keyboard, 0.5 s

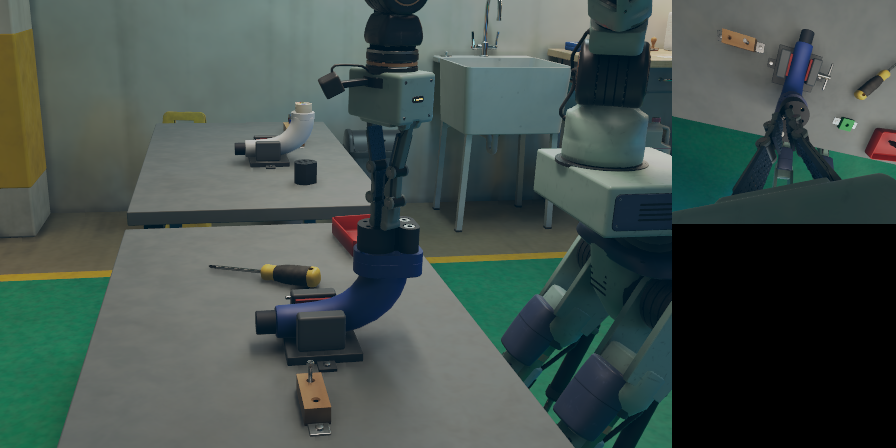R 69 286 948, -1 100 1, -63 -1 78, 8. Base. Camera 476, 1 30 95, 100 -2 0

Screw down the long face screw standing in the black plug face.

> z15
